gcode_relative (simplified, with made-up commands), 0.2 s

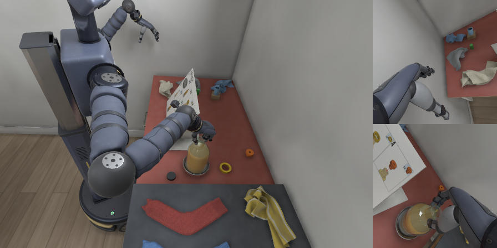R 380 -353 956, 1 0 -100, 99 13 1, 31, tips 14 24 124, 24 69 125, 6 71 125, -10 43 56, -22 42 51. L 406 456 1080, 0 0 -100, -100 0 0, 96, tips 15 12 123, 21 -106 124, 4 -106 125, -13 -107 122, -28 -104 102. Base. Camera 41 -807 1572, 36 63 -69, 90 -42 8

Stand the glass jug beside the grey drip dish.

T1 G91 G1 X0.0 Y0.0 Z0.0 A0.0 B0.0 C0.0 S36.8
T1 M100 (thumb) -0.3 -2.8 -0.8
T1 M100 (index) 0.7 4.2 0.0
T1 M100 (middle) -0.2 2.3 0.0
